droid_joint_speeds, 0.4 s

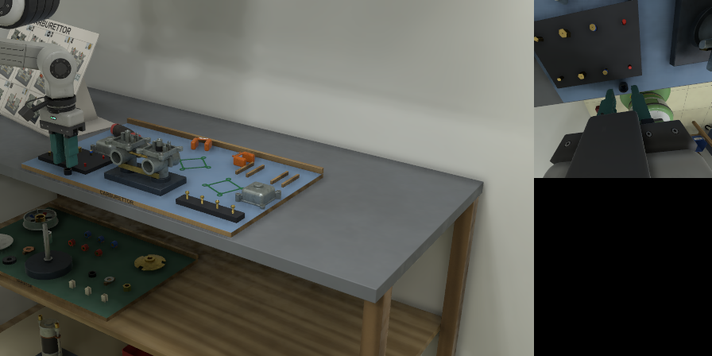R joints -100 76 118 126 -61 -77 -33, 549 159 49, 0 0 -100, 1 -100 0, 30. Torso joints 535. Base. Camera -581 -1080 705, 78 48 -39, 53 -85 2

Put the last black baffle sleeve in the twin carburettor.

[0.00, -0.03, 0.04, -0.03, 0.04, 0.02, 0.01, 0.68, 0.000, 0.000, 0.000, 0.000]
